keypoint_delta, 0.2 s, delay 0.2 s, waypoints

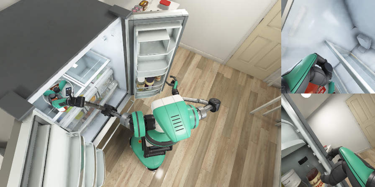R 339 1232 859, -63 20 75, 70 -27 66, 54, tips 15 12 124, 23 81 125, 7 82 126, -10 40 66, -22 39 60. L -565 906 474, -70 24 67, 70 4 72, 0, tips 15 -39 122, 23 -51 123, 6 -43 121, -10 -43 56, -22 -42 51. Base. Camera 1615, 4 87 49, 100 -4 0

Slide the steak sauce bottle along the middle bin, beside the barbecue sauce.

R390455479506448525534487514t500500500i500500500 L501499501499499499499499499t498479492i499508497m498509494r500500500l501501501 B500500500
